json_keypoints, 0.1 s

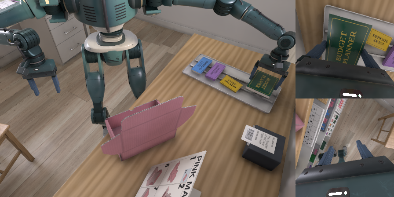R 386 -259 160, 21 1 -98, 2 -100 0, 70. L 404 689 77, 10 -10 -99, -74 -67 0, 104. Base. Camera 1003 36 744, -65 11 -75, 17 99 0
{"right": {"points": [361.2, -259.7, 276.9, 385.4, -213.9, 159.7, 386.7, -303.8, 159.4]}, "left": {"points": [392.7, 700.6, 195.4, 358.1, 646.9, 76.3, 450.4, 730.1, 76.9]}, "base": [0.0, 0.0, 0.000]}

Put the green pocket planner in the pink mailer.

{"right": {"points": [361.0, -260.0, 276.9, 385.2, -214.2, 159.7, 386.6, -304.0, 159.4]}, "left": {"points": [394.4, 690.1, 197.7, 364.3, 640.8, 78.6, 447.6, 715.3, 79.1]}, "base": [0.1, 0.0, 0.000]}
